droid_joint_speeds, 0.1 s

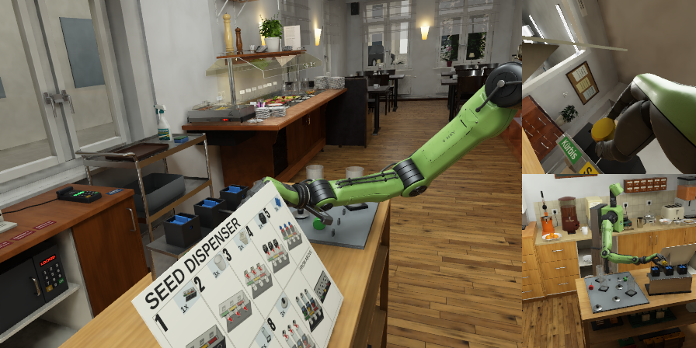R joints 11 39 83 10 23, 653 -411 175, 92 -14 -38, 40 24 89, 20, tips 14 22 124, 15 68 125, 6 45 63, -11 43 56. Torso joints 744. Base. Camera 967 313 519, -42 -85 -30, -88 47 -8

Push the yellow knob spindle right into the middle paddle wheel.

[0.00, 0.00, 0.00, 0.00, 0.00, 0.96, 0.000, 0.000, 0.000, 0.000, 0.000, 0.000, 0.000, 0.000, 0.000, 0.000, 0.000, 0.000, 0.000, 0.000, 0.000, 0.00]
